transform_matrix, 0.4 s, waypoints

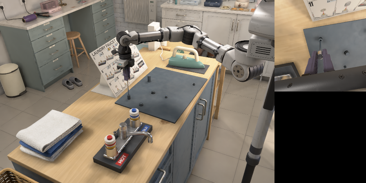R 822 116 155, -1 0 -100, 6 -100 0, 14. Base. Camera 106 1108 838, 46 -70 -54, -85 -52 -5
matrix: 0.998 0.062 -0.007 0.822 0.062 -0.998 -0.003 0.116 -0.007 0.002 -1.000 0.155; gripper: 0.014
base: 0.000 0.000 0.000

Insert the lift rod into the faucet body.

matrix: 0.998 0.062 -0.007 0.792 0.062 -0.998 -0.005 0.188 -0.007 0.004 -1.000 0.198; gripper: 0.000
